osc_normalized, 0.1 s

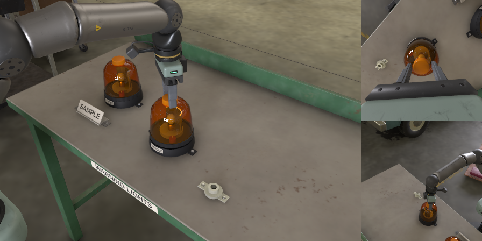R 551 -227 157, 0 0 -100, 56 83 0, 52. Camera -7 -753 662, 60 52 -61, 65 -76 -2

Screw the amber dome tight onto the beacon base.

[0.001, 0.003, 0.002, 0.000, 0.000, 0.136, 0.05]
